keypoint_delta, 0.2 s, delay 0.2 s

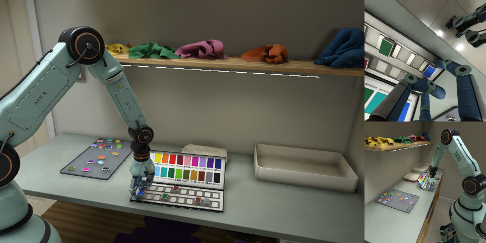R -137 632 874, 0 100 0, -99 0 11, 45, tips 0 28 102, 27 16 147, -28 16 147. Base. Camera 1476, 1 36 93, 100 -2 0

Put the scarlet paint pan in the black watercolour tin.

R481471531494500500503500500t500500500i500500500m500500500 B500500500
